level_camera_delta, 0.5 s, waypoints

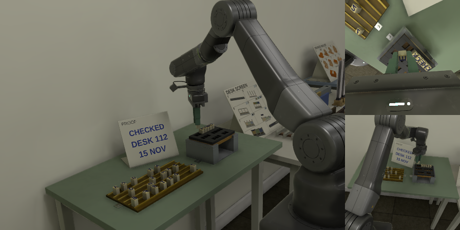R 69 455 1350, 0 100 -1, -12 1 99, 19. Base. Camera 609, -2 30 95, 100 6 0

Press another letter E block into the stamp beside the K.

R507518520500421500481
